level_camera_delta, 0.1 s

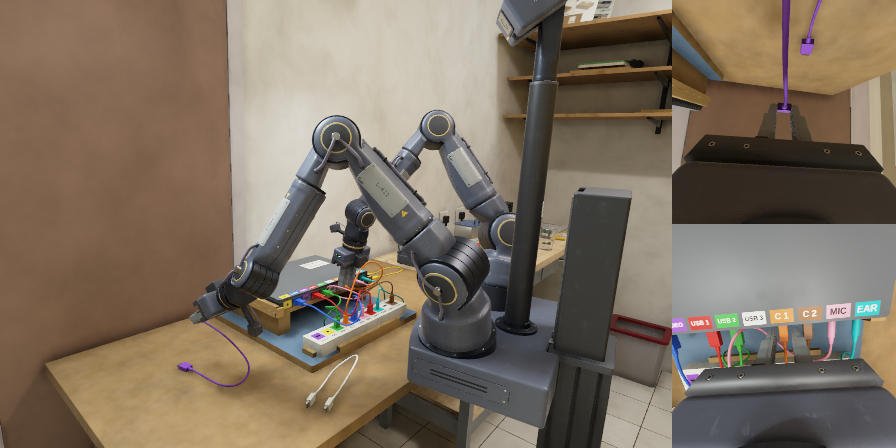R 36 433 1187, -16 97 16, 69 -1 73, 22. L -298 415 909, -66 59 47, -58 0 -82, 19. Base. Camera 543, 0 21 98, 100 -2 0

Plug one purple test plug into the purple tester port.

R500500500500500500505 L501436504500503500481 B500500500
